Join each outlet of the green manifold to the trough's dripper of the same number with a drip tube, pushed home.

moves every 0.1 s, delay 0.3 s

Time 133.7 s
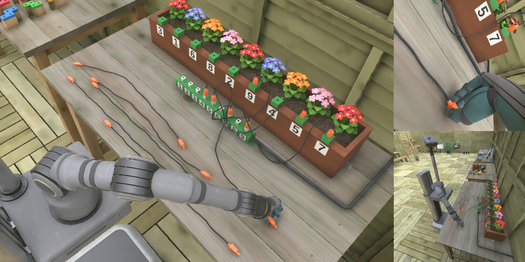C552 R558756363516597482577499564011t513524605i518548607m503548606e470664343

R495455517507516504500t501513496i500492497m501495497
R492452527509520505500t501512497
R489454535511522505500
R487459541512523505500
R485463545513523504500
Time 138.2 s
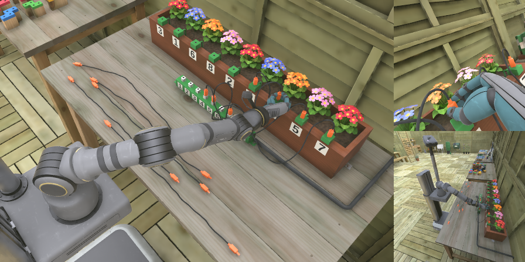C552 R569714450523527593597491478008t513527604i518548606m503547606e478671369

R500502501499500500500t501521493i499486494m500492496
R499504501498500496500t502529487i498480490m501488494
R499507502498500492500t502530486i498479490
R498511502498500491500t502531485i497479489
R498513503498500493500
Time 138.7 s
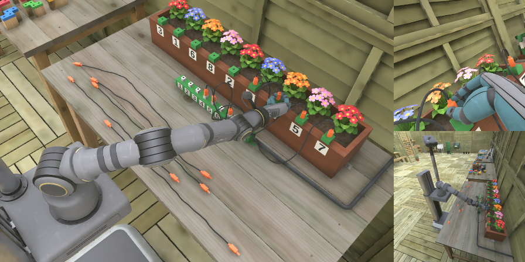C552 R569714450524527593597491478008t514527604i518547606m503546606e478672369

R497515503498500495500
R497516504
R497516504499500498500
R495514505
R495514506
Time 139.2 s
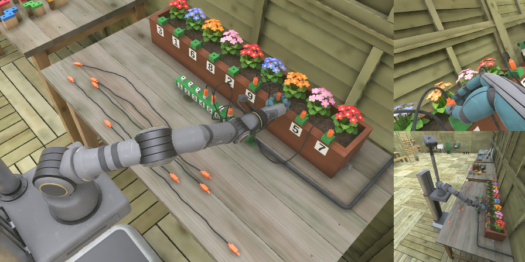C552 R569716451526526593596482478007t516528604i519547606m507546606e478673370

R495512506
R499506504499499503500
R503499502499499506500
R504496501500499509500
R504495500501499511500
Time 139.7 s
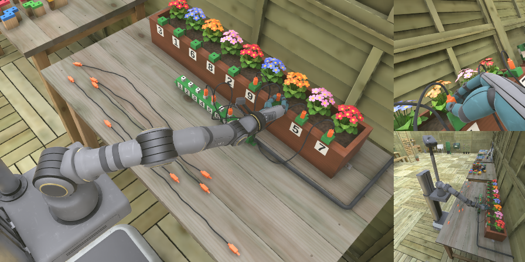C552 R568718450528525593595478477006t519531603i519550606m507549607e478674371

hold
R502497500501500505500
hold
hold
hold
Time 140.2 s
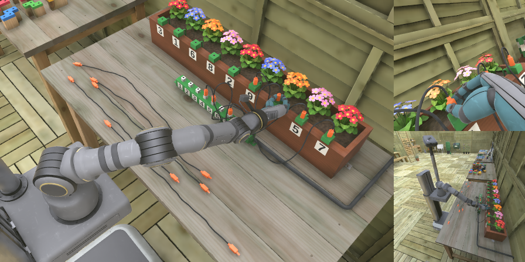C552 R569717450524528593597488478006t518529604i519549606m507548607e478673369

Rt500528487m497486493
Rt498519492i498486493m497492495
Rt496500499i499503499m499508499
Rt496487500i500515499m502516499
Rt497484501i501517500m501517500
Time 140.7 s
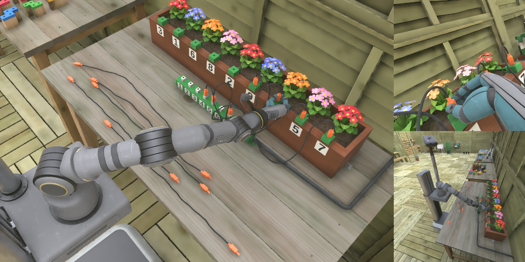C552 R569717450524528593597489478006t517529604i518548606m502547606e478672369

Rt497484500i501515500m500513500
Rt499493500i500506500m500508499
Rm500505499
Rt500501500
hold
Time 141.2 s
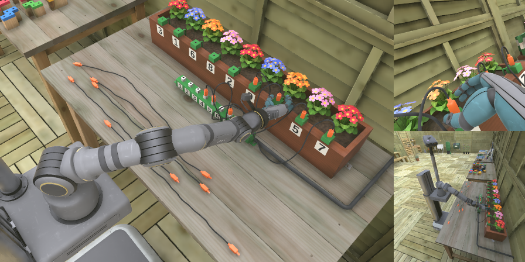C552 R569717450524528593597489478039t512513604i518565605m503564605e478672369

Rm501500500
Rm501499500
Rm501498501
R500499499m500498501
R499498497
R497497491m499499500
R494494483
R487490472497499499500
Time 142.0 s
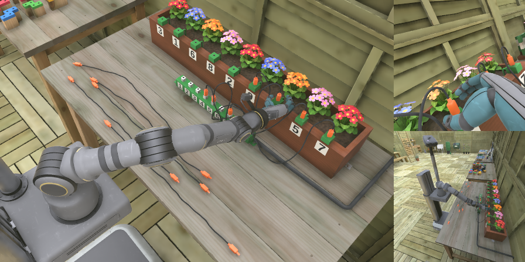C552 R569717450524528593597489478040t512513604i518565605m504566605e478672369

R479487463493497498500
R470485459486496496500
R464484459481494495500
R459485463477494494500
R456487466476493494500
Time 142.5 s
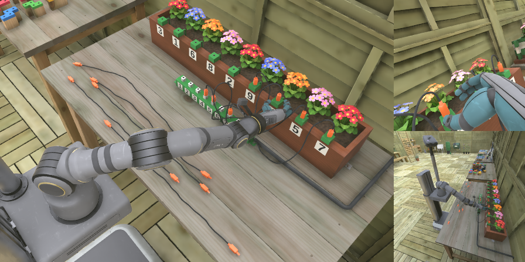C552 R565714441524531592597487480039t512513604i518565605m503566605e476666363

R452492472475493494500
R448498479474494495500
R445505488474494496500
R444510495474494496500
R445516502474494497500
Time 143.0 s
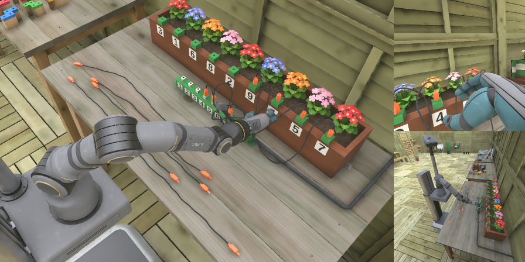C552 R550709428521553582597476492039t512513604i518565605m503566605e462647356

R446519508474494497500
R448522512474495498500
R450524515474495499500
R451525517474495499500
R451526517473495500500
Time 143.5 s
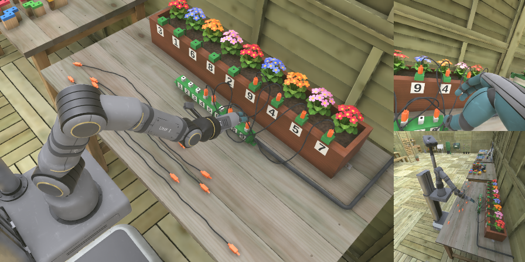C552 R526715425519579558595470510039t512513604i518565605m503566605e445634364

R452528517473495500500
R453530516474494501500
R454533515474494502500
R456537513474494503500
R460540510473494504500
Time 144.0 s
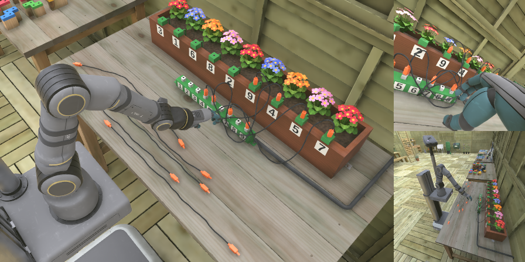C552 R507726430518594528593474527039t512513604i518565605m503566605e435631374

R466542507474494504500
R475537504475493504500
R484529502478494504500
R491518501485495504500
hold
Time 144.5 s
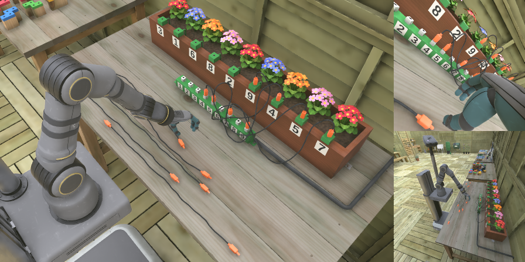C552 R492739434514599498591488540039t512513604i518565605m503566605e434633385

hold
hold
R501500500499500500500
hold
hold
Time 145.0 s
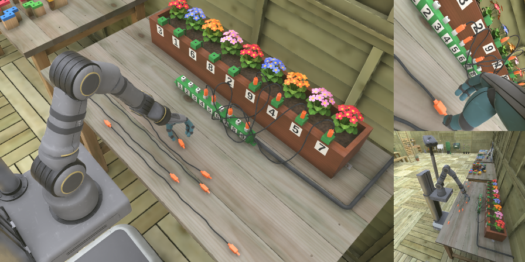C552 R487747434511597479589500546039t512513604i518565605m503566605e436637391

hold
R500507501t500502500i500497500m500497500
R499515503t500505500i500495500m500495500
R499521504500499500500m500495500
R499522503t500504500i500495500m500495500
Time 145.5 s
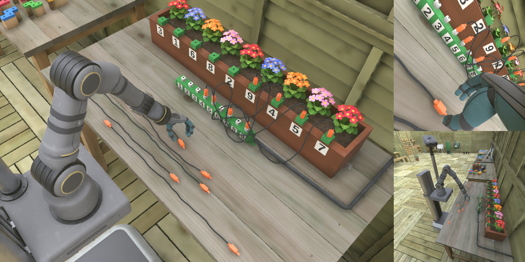C552 R487747434511597478589500546039t512513604i518565605m503566605e436637391

R499520502t500504500i500495500m500495500
R500517501501499500500i500495500m500495500
Rt500504500i500495500m500495500
R500506500t500504500i500495500m500495500
Rt500504500i500495500m500495500
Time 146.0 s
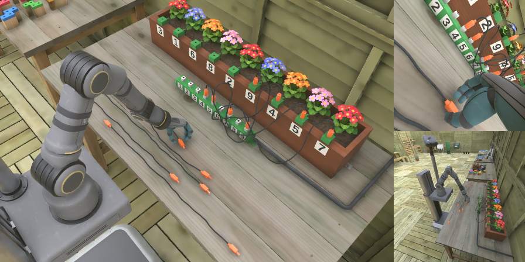C552 R487755435511597478588500547026t513519604i518558605m503558605e439640396

Rt500504500i500495500m500495500
Rt500504500i500494500m500495500
Rt500504500i500493500m500494500
Rt500504500i501492499m500494500
Rt500499500i501490499m500499499
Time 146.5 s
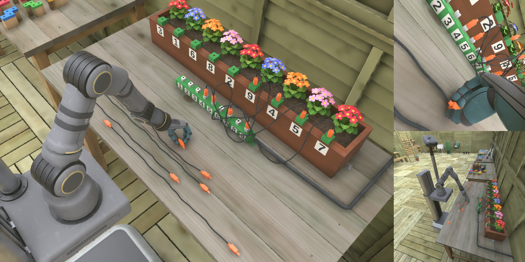C552 R487756435512597479588499547015t513524604i517554606m503551605e440642397

Rt500499500i500490499
R499500499500500501500t500507498i500494498m501496498
R499494499502501501500t501514496i499492496m501494498
R499483501506503501500t502520494i499490495m500493498
R498471506513506500500t502517495i499492496
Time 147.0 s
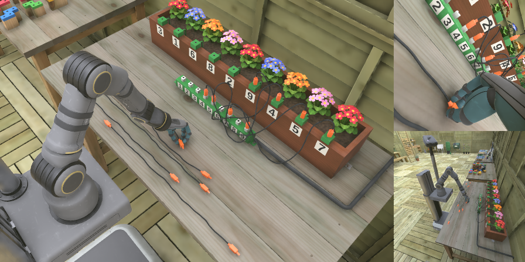C552 R487756435512597480588499547011t513524605i518548607m503548605e440642397

R496464512519509500500t501513496i500493497m500495498
R494465520522510500500i500491497m501494498
R492468527523511500500
R490474532524511500500
R489478536524511499500
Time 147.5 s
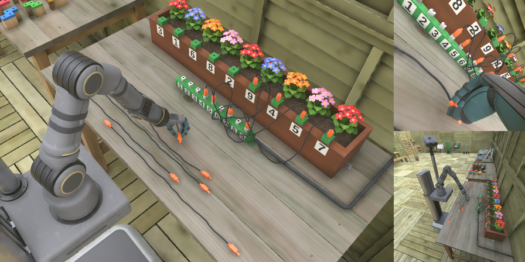C552 R486748438511599493591493541007t513527604i518547605m503547606e437638392

R489482538524510499500t501514496
R488485540524510499500t501513496i498492497m500494497
R487488540525510500500t501515496i498491497m500493497
R487489540525511500500t501516495i498490496
R487490541525511500500t501515495i499490496
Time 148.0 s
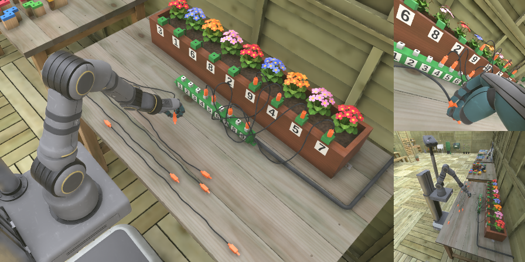C552 R481738452512596523596482523007t513527605i519546606m504546606e433635390

R487490541524511500500
R488491542524511500500t501516495i500489496m501493497
R489491542525510499500t501514495i499490496
R491492542525510499500t501516495
R495493543525510499500t501514496i499491497
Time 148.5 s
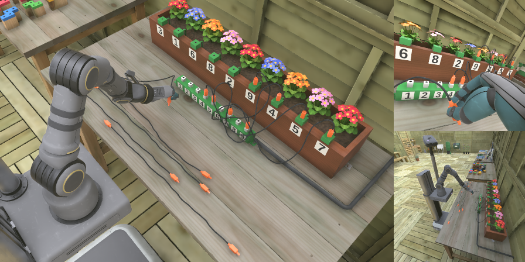C552 R476733470518584551598478501007t513527605i518546606m503546606e434638396

R500494543524511500500
R506496542524511500500
R514499540524511499500e510534528
R522502535525511499500t501516495i498490496
R529505529525511499500
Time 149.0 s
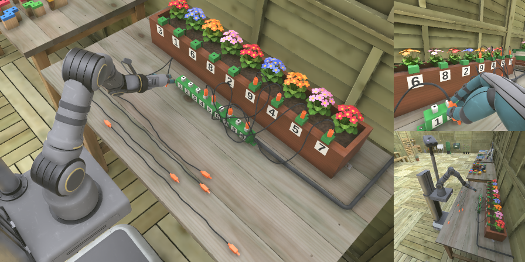C552 R474730488528563573596481480007t513526605i518546606m504546606e435646406

R531507522524510499500t501517494m500492496
R526507514522509499500t501519494i499488495
R519505508518508500500t501520493
R511503503512505500500t501517495i500489496m501493497
Rt501514495i500491496
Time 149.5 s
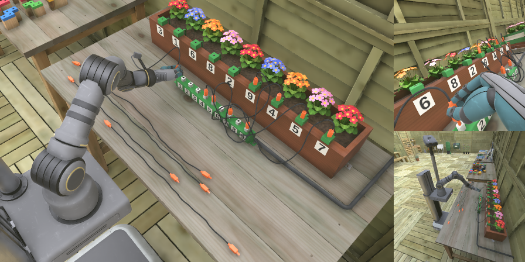C552 R483730501540536584591490461006t513527605i517546606m503545606e439660416

hold
Rt501515496
hold
hold
hold
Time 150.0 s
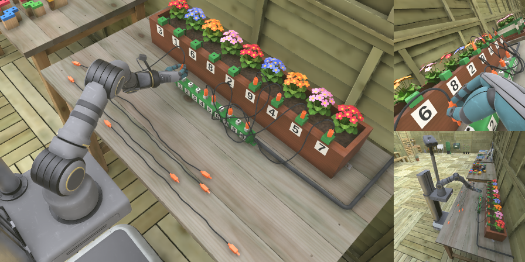C552 R487731503545525586589496455007t513526605i517546606m504545606e441667419

hold
R501499499
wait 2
R501503498499500496500
R501507498497501491500
R501510497496501488500
R501512497496501487500
